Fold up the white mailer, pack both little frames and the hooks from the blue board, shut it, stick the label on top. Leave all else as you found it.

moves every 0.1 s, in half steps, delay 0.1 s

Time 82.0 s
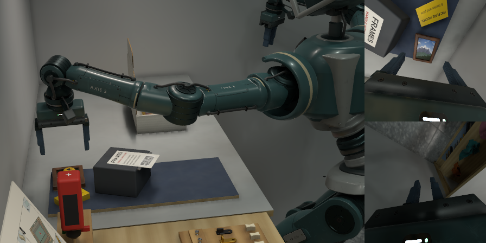C522 R580639785489599509440500420026e657604763 L424650576498599514402501478098e498615563

hold
hold
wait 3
L498500499
hold
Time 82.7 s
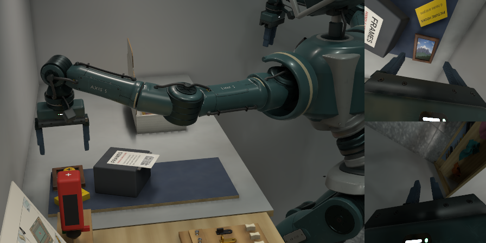C522 R580639785489599509440500420026e657604763 L424650576497599513402500478098e498615563

hold
hold
L499534510500502500500
L499568518500504500500
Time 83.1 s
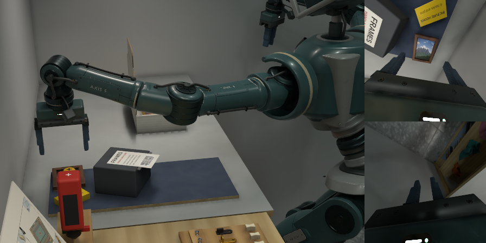C522 R580639785489599509440500420026e657604763 L424651576497599513402500478098e498615563

L498584516500504500500
L499580512
L499562504
L500544500
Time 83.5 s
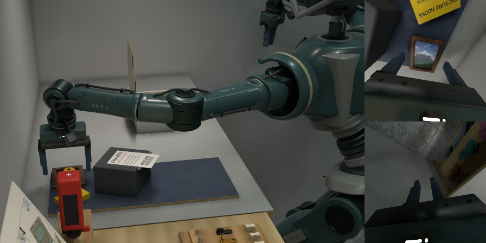C522 R580639785489599509440500420026e657604763 L424668579497599513402500480098e499618561

L500524500
hold
hold
L500498500500500500477
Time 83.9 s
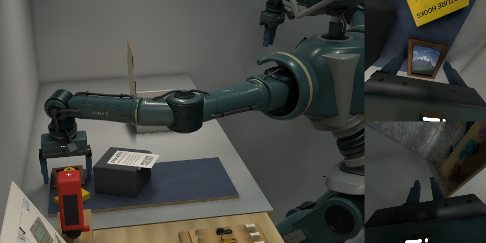C522 R580639785489599509440500420026e657604763 L424672579497599513402500480098e499619561

hold
hold
hold
hold
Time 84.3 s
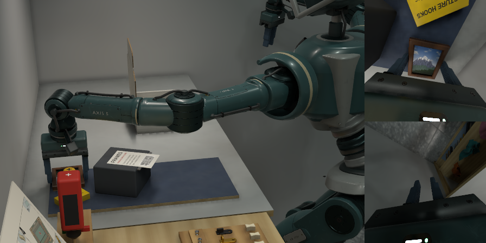C522 R580639785489599509440500420026e657604763 L424672579497599513402500480080e500619561

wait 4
L500494500
L500484500
L499450502
L499416502
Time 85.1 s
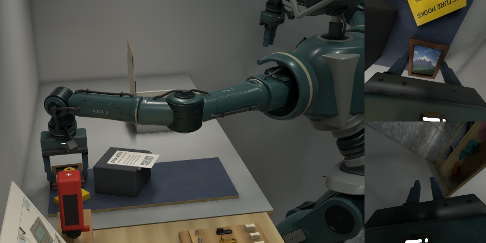C522 R580639785489599509440500420026e657604763 L424669579497599513402500480080e499619561

L500400500e492474516
L500406500e491468518
L500440500
hold
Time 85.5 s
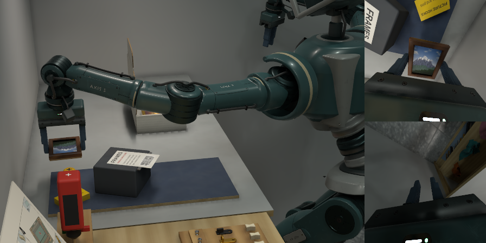C522 R580639785489599509440500420026e657604763 L424649580497599514402500480080e498614564

hold
hold
L531500523502490501500
L563500543502478501500
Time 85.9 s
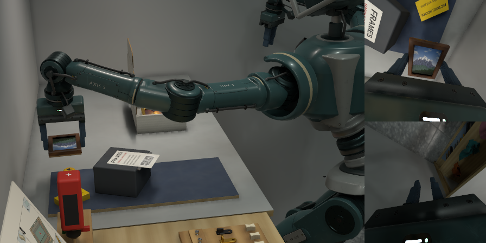C522 R580639785489599509440500420026e657604763 L424649580497599513402500479080e497613564

L583498555500472500500
L590498561501468498500
L596500567501466498500
L597500565502466499500
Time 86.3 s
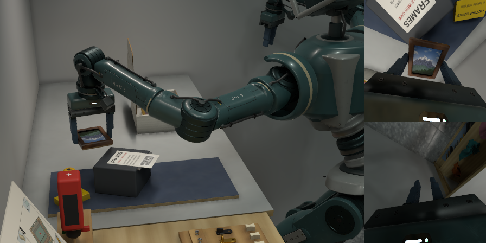C522 R580639785489599509440500420026e657604763 L442649592493599512409499459080e506621553

L599500565502466499500
L599500565501464498500
L598500567501464496500
L596500567501466498500
